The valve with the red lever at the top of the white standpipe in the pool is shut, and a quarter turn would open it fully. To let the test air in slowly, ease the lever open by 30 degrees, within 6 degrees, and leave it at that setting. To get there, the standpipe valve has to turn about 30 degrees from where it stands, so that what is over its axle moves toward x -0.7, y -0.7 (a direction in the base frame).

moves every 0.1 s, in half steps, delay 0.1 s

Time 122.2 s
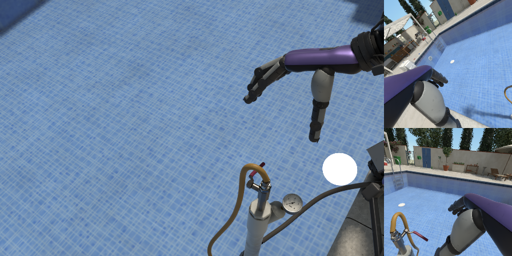C553 R537703402459586468424488564168t526481716i537683718m507683720r478684713l451681680e666678499 L519695278499600500599501516168t526519716i537318718m507317719r478316713l451319680e658662256

hold
hold
hold
hold
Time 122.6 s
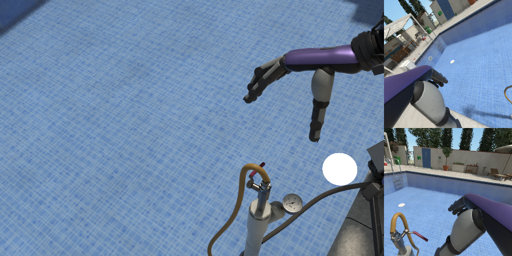C553 R537703402459586468425488565168t526481716i537683718m507683720r478684713l451681680e666678499 L519695278499600500599501516168t526519716i537318718m507317719r478316713l451319680e658662256

hold
hold
hold
hold
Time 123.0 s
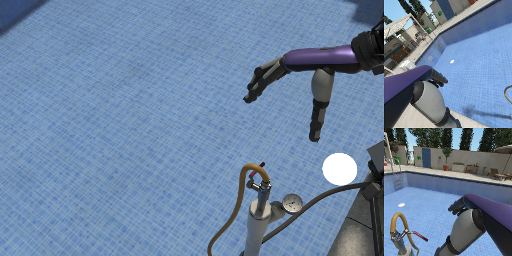C553 R537703402459586468425488565168t526481716i537683718m507683720r478684713l451681680e666678499 L519695278499600500599501516168t526519716i537318718m507317719r478316713l451319680e658662256

hold
hold
hold
hold
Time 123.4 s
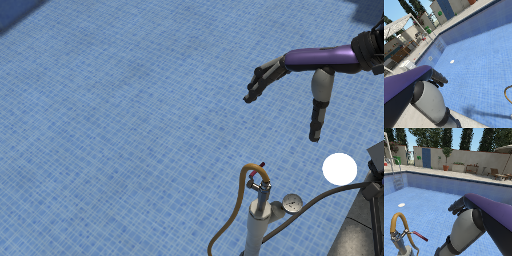C553 R537703402459586468425488565168t526481716i537683718m507683720r478684713l451681680e666678499 L519695278499600500599501516168t526519716i537318718m507317719r478316713l451319680e658662256

done
